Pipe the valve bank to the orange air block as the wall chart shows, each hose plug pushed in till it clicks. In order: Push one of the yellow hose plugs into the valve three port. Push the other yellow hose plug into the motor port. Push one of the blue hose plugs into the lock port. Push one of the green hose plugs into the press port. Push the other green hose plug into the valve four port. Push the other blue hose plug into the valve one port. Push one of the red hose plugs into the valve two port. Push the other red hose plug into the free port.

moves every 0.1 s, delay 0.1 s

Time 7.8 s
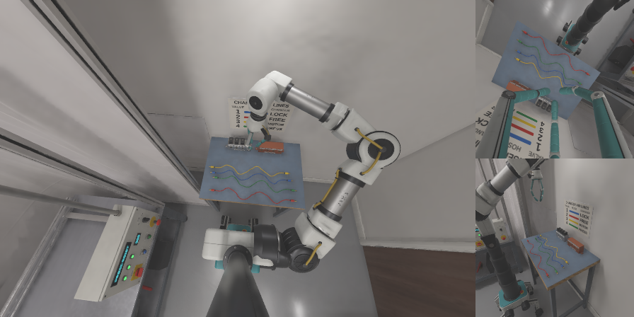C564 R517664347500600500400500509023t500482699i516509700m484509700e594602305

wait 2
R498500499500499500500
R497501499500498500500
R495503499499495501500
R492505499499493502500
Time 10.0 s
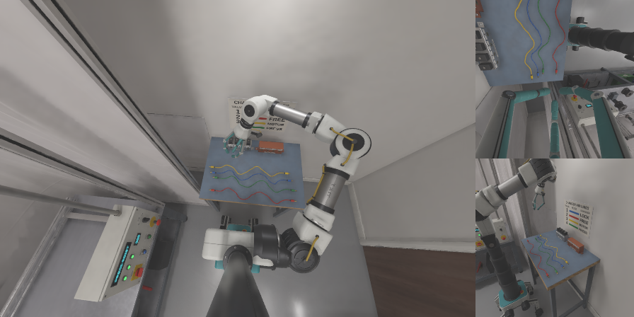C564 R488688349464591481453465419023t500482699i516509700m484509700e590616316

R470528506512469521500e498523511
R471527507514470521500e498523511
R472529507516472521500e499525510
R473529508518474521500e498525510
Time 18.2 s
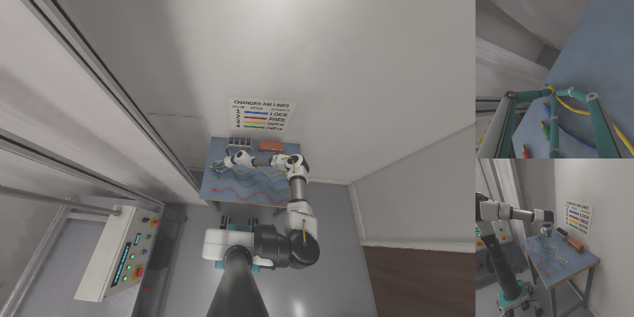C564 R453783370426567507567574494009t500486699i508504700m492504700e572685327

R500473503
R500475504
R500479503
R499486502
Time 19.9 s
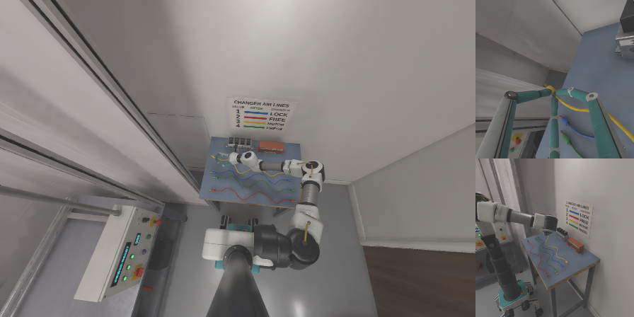C564 R461760378421552532548585481009t500486699i508504700m492504700e591686319

R522487503504519506500e524533467
R523489502503520504500e521531468
R525492501503520503500e517526472
R525494499502520502500e515522475
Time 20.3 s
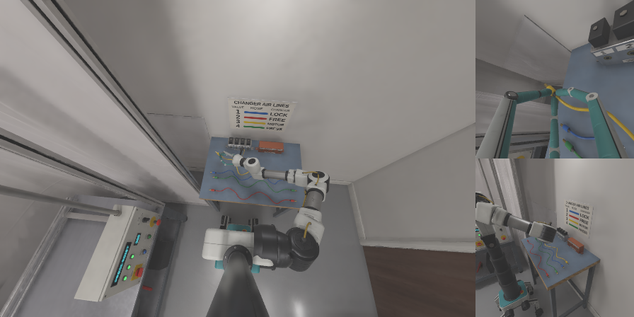C564 R469756381427546550538589474009t500486699i508504700m492504700e599696310

R526495498502520501500
R526497497501520501500
R526498497500520500500
R526501498499520499500
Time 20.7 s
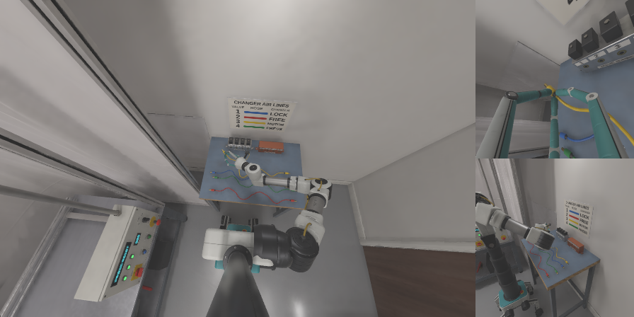C564 R479755382440544566530590467009t500486699i508504700m492504700e603702303

R524501499499520499500
R522503500498520498500
R520504500497520498500
R519506500496520498500
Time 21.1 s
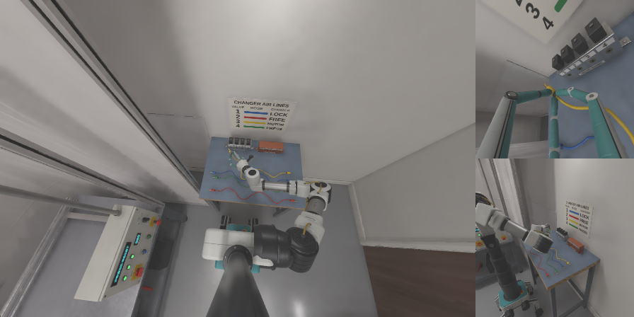C564 R488756383456546577523589460009t500486699i508504700m492504700e604706299

R517508501495520498500
R516510501494520497500
R513512502493519497500
R512513503492519497500
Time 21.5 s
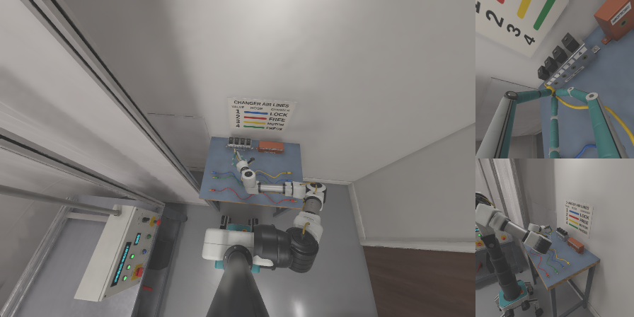C564 R496759384476552582514586450009t500486699i508504700m492504700e599710300

R510516505491518498500
R509518507490518498500
R509522510490518499500
R509526514490517499500
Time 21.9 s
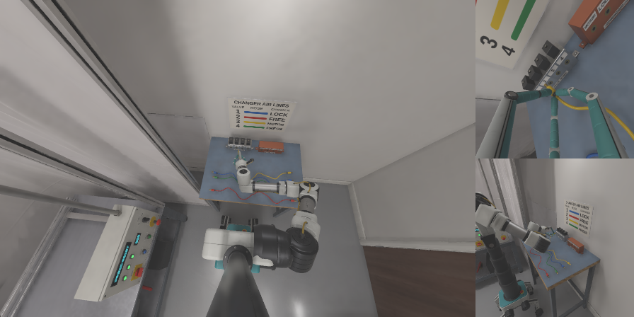C564 R501765386493561579505580440009t500486699i508504700m492504700e592713302

R508527518492514500500
R506526520494510500500
R504520517496506500500
R502513512
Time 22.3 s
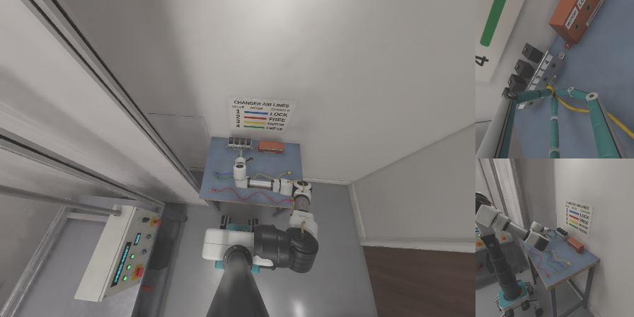C564 R505775391505568573495574433009t500486699i508504700m492504700e585716304

R501507506
hold
hold
hold
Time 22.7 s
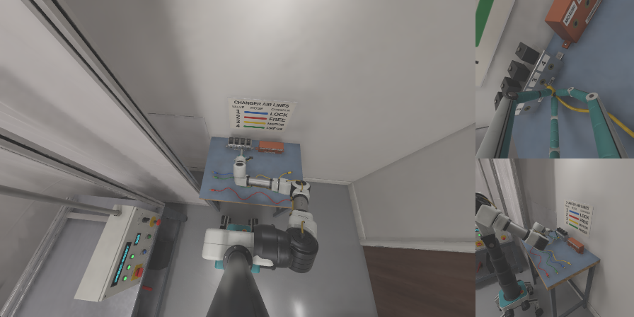C564 R505778394506569573494573432009t500486699i508504700m492504700e583717305

R498498500
R498498501500501500500
R498497503
R499498504
R500498505
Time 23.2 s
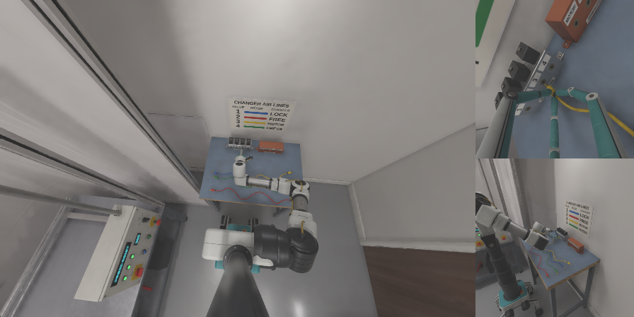C564 R505778395507569572493573432009t500486699i508504700m492504700e582717305

R500499505
R500498505
R499498504
R499498504
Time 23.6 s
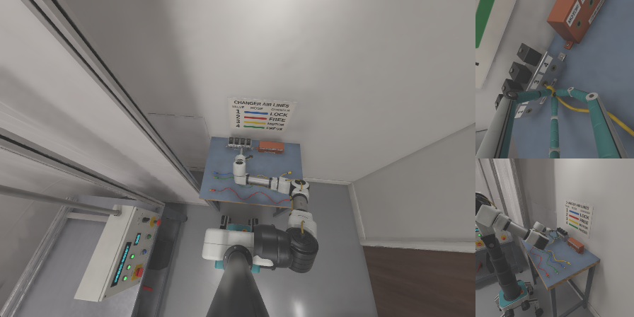C564 R505778396507569572493573432009t500486699i508504700m492504700e582716306

R499499503
R499500502504500499500
R499501500508500499500
R499502498513500498500
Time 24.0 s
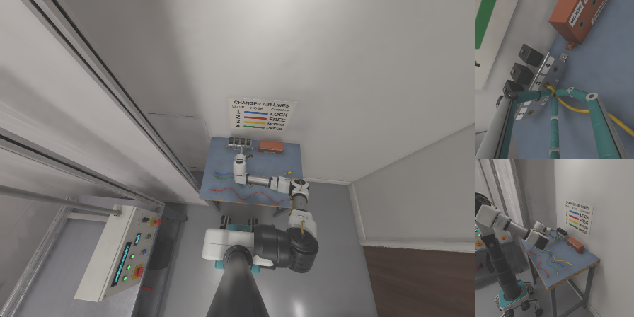C564 R506778398507567574494574433009t500486699i508504700m492504700e581716306

R500502498516500498500
R500502498518500498500
R499502499518500498500
R499503499518500498500
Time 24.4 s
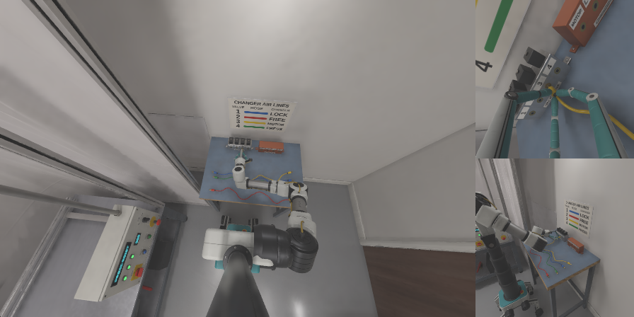C564 R506778398509553584495585447009t500486699i508505700m492505700e581720303

R499503500518500499500
R499503501516500499500i500499500m501499500
R499502502514499499500i499497500m502498500
R499500505509499499500m504497499
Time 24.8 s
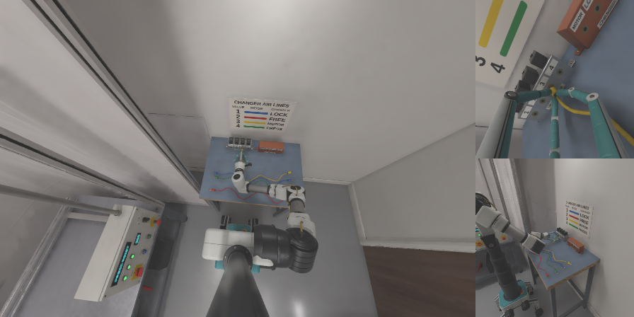C564 R506778398509536593496593464010t500486699i509506700m491505700e579724300

R500499508i496496499m505496499
R501497511i494496498m507496498
R501497514i491496497m508496497
R501498514
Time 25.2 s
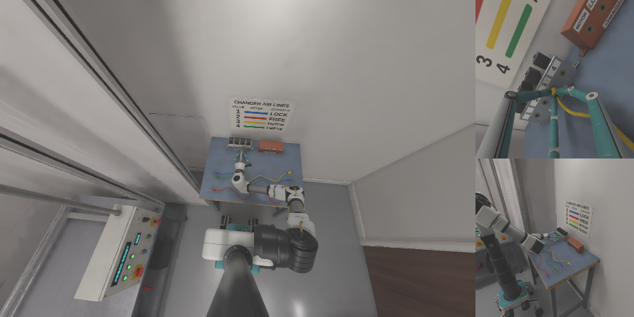C564 R506778401509531595497595469010t500486699i510504700m491504700e577725300

R502497515i496501499m502501499
R502497516i494501500m503502500
R502497516i492500500m505501500
R502498516i489498500m507499501
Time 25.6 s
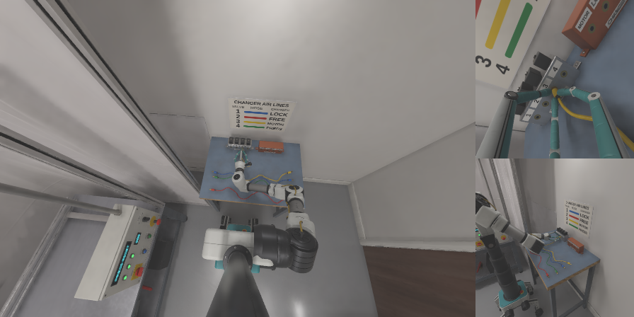C564 R506777403509531595497595469012t500486699i511506699m491506699e577725302

R502498516i486496500m508497501
Ri481494497m513495499
R499499501e500497503
R498500494e501499500
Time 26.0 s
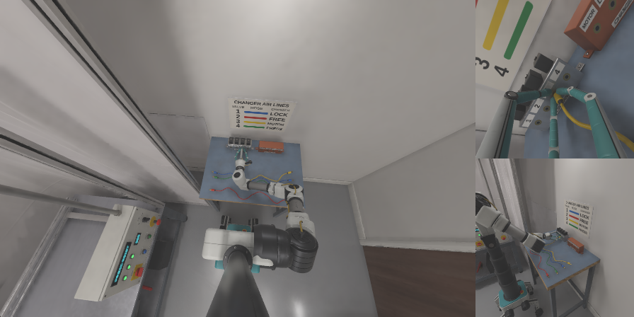C564 R506777405509531595497595469012t500486699i510504703m488504703e576724302

R497501488e503501498
R496501483e504503495
R496501481500500500500
R496501484
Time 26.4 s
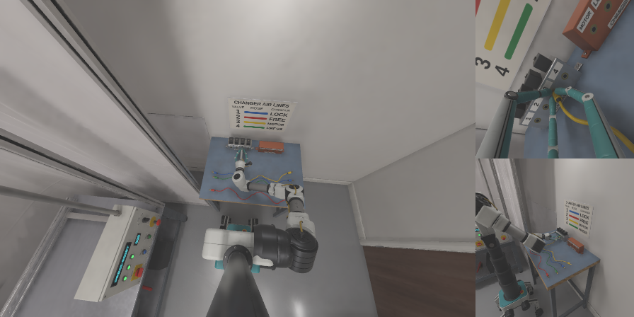C564 R506777402509530595497595470010t500486699i508500703m488501703e577724300

hold
hold
Ri506508499m500505498
hold
